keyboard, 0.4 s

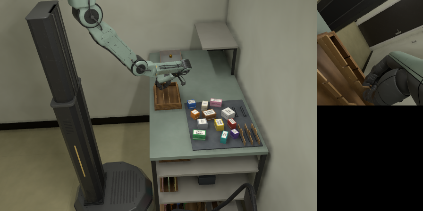R -29 1104 1636, -12 90 43, -99 -10 -6, 0, tips 20 47 149, 31 63 149, 7 65 150, -14 51 67. Base. Camera 1178, -3 61 79, 100 5 0

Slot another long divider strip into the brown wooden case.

> f2 s1
